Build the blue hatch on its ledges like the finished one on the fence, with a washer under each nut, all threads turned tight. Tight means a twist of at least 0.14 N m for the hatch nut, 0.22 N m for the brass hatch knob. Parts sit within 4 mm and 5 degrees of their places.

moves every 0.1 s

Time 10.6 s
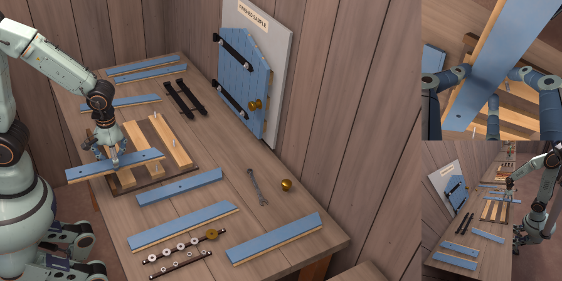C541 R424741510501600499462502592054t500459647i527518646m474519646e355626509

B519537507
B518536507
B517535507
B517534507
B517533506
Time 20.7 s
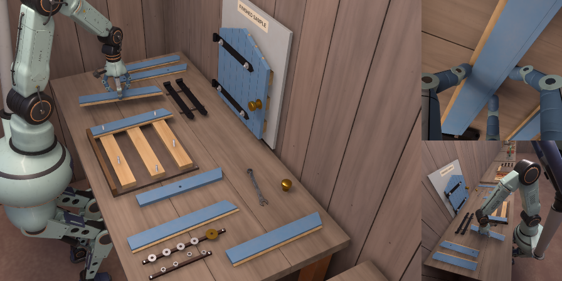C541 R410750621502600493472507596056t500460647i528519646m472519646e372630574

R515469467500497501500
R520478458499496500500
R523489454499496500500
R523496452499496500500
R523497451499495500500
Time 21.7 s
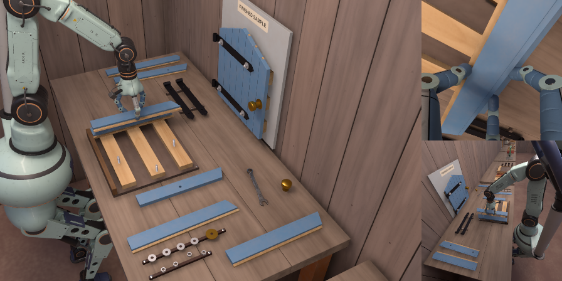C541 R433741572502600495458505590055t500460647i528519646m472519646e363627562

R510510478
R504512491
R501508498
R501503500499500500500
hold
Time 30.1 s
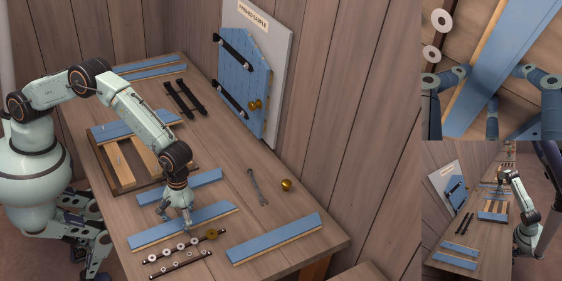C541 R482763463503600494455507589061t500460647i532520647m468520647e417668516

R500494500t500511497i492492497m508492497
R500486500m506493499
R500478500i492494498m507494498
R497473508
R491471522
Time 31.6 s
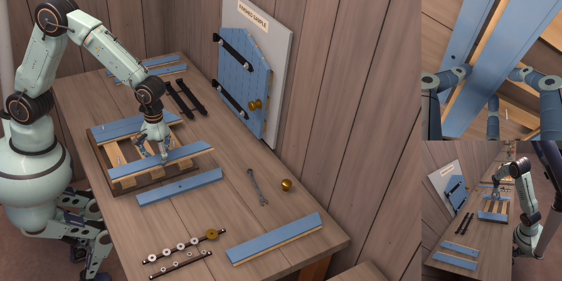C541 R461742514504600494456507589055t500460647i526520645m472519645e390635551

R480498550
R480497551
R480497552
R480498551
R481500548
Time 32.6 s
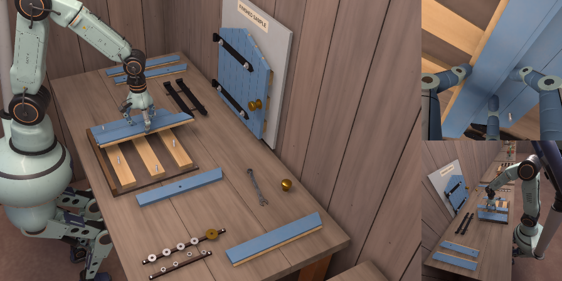C541 R443745559503600494456507590055t500460647i526520646m472519645e373629562

hold
Ri496494498
hold
R500501499
R500503499501500501500
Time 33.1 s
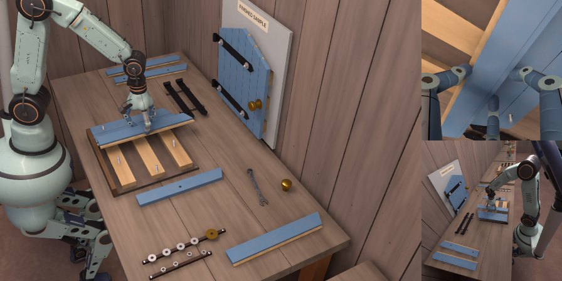C541 R443746559502600494457506590055t500460647i527519646m473520645e373629562

R501505498503500502500
R502508497505500503500
R501510498505500503500
R500512499
R500511499
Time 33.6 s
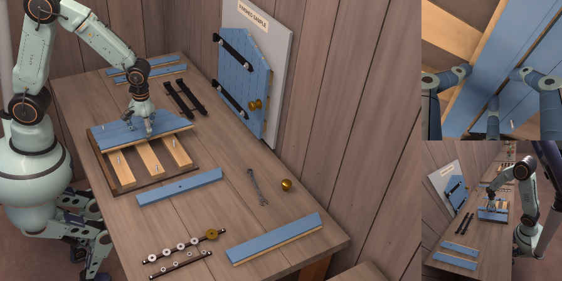C541 R443751558498600501456498590055t500460647i527520646m473520645e379631561

R500510500
R500507500t500509498i497495499m503495499
R500503500t500504499i503498500m498498500
Rt500498500i509501501m492501501
Rt500496500i511503501m490502501
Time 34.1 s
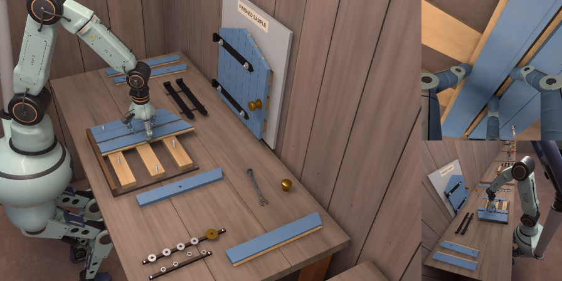C541 R443754558498600501456499590060t500459647i531520646m469520646e381631561

Rt500496500i511502501m489502501
Rt500497500i508502500m491502501
Rt500499500i503501500m493502501
hold
R500500500501500501500i499500500
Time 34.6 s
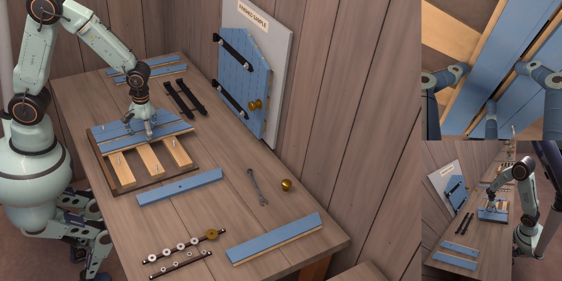C541 R443753558498600501456498590074t500456647i539522647m460522647e381631561

R501500500502500501500
R501499500504500502500i499500500m499501500
R501497499507500503500i499500500m501501500
R500496500508499503500m503501500
R499497502506500502500m503500500
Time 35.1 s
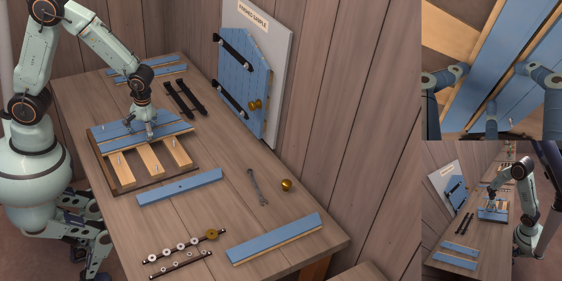C541 R443752558494599512456487589074t500456647i538522647m460523647e383632560

R497499505503500501500
R495500508501500501500
R495500509
R496500509t500501500
R497500506
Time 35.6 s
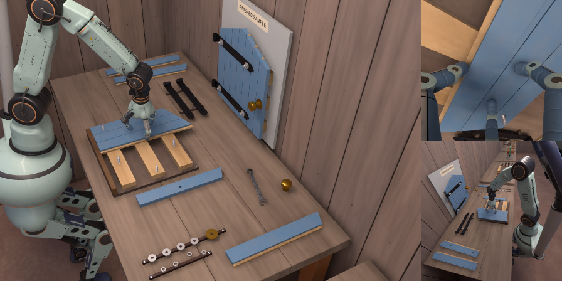C541 R441752562493599513457485589073t500455647i538522647m461523647e382632560

hold
R499501501
Rt500503500
hold
R500498499t500504499
R502493495
R503484494t500504499
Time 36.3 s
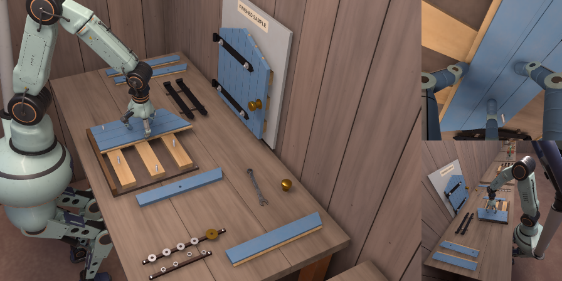C541 R441751562493599513457485589072t500457646i538522647m461523647e381631560

R502472497t500501500
R499470511t500497501i502501500m499500500
R496478531499500499500
R494489546498500499500t500497500
R494498553498500500500
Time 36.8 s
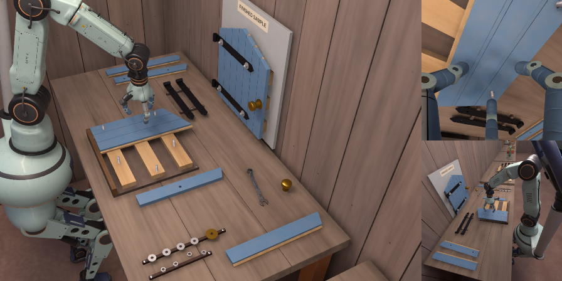C541 R440739573494599511457487589075t500455647i540523647m461523647e372628562

R494503555498500499500
R494505555
R494505554499500499500
R494505555499501499500
R493505555499501499500
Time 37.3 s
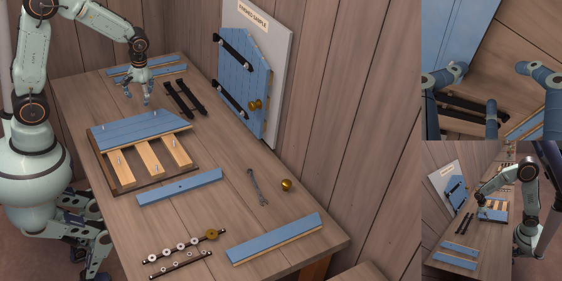C541 R436741602496600507457492590075t500454646i540523647m460523647e374630567

R493505555499500499500
R494505555499500499500
R494505555499500499500
R493505554498500499500
R493505555
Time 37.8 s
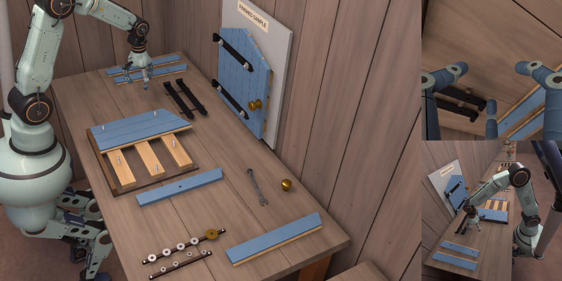C541 R432743632498600502457497590075t500454646i540523647m460523647e381635579

R493505555499500499500
R494505555499500499500
R493505554499501499500
R493505553498501499500
R494505553498500499500
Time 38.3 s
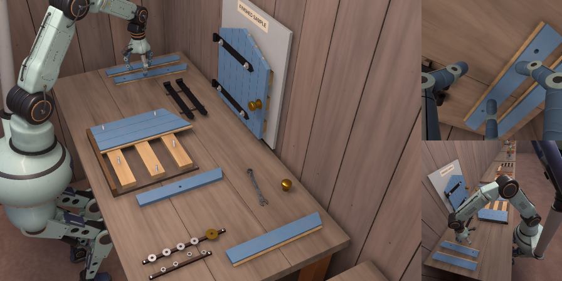C541 R429746659500600498458501591075t500454646i540523647m460523647e386646598

R494505555499500499500
R493505554499500499500
R493505554499500499500
R494506552499500499500
R494507547499500499500
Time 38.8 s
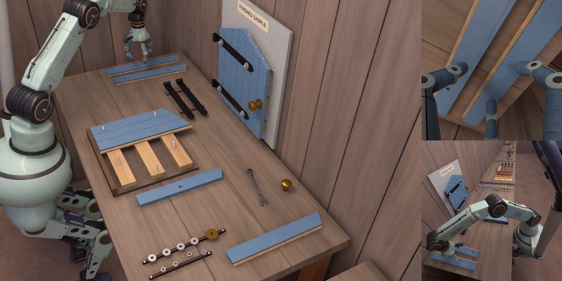C541 R425748692501600494458506590075t500454646i540523647m460523647e388665620

R496508534499500499500
R498511518
R500509506
R501504501
hold
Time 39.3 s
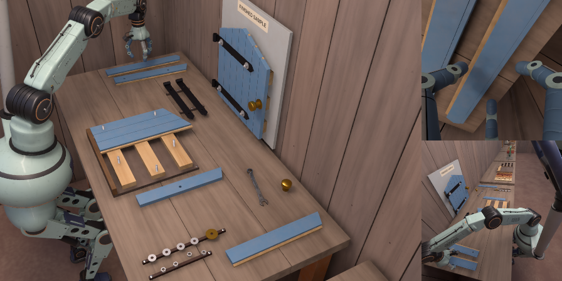C541 R424753701502600492458508590075t500454646i540523647m460523647e387677628

R500500500
hold
R500503500
R500509500
R500514500
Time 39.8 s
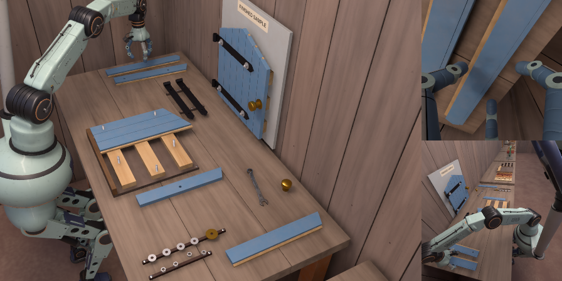C541 R424755702502600493458508590075t500454646i540523647m460523647e388677628

R501518500
R501518500
R500514500
R500509500
hold
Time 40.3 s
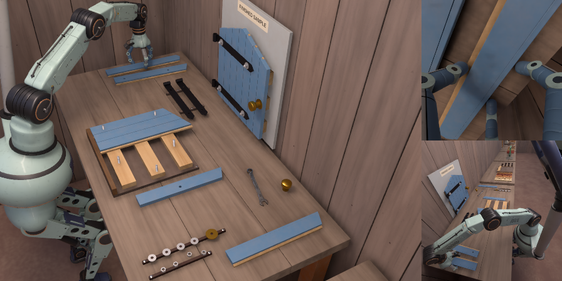C541 R424762702502600493458508590075t500454646i540523647m461523647e388680629

hold
hold
Rt500512500i490494500m511494500
hold
R500501500500500500500t500512500i489494500m511494500
Rt500501499i499499499m501499499
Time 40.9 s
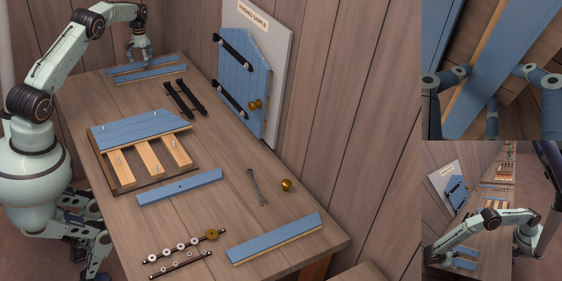C541 R424762702503600493458507590062t500460647i533520647m467521647e388679629

Rt500505498i496496498m504496498
Rt500508498i492493497m508493497
R500498500
R500494500t500510498i492493498m508493498
R500486500
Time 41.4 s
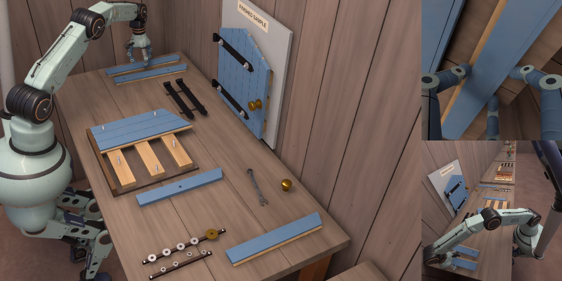C541 R424762702503600493458507590056t500460647i529519646m471519646e388679629

R500478500
R501474490
R504475474
R507479459
R509487450
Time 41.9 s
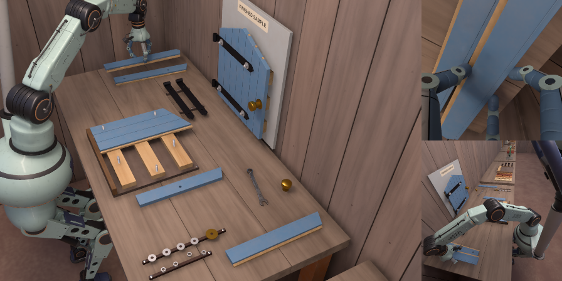C541 R426750691503600493458507590055t500460647i528519646m472519646e388665620

R509493446
R509495445
R509494445
R509494445
R509494445
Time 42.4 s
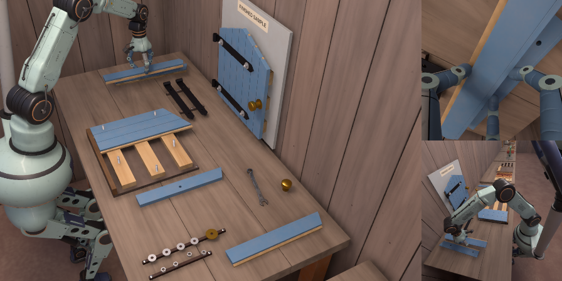C541 R431747661503600494458507590055t500460647i528519646m472519646e387646599

R509494446
R509495446
R509495445499499500500
R509495446
R509495446
